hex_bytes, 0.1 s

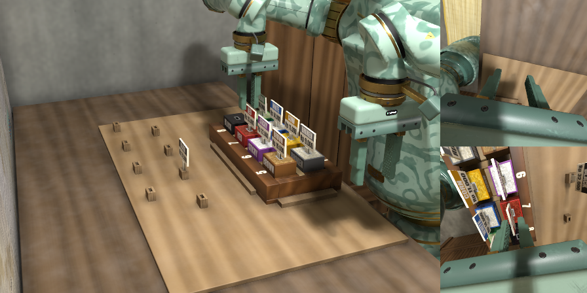R 57 400 1080, 0 100 1, -94 0 -34, 17. L 228 382 720, 0 100 -1, -94 0 -34, 45. Base. Camera 541, 0 42 91, 100 1 0

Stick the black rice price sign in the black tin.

82E8D27E5800800800CD580080080080080080096A800800800
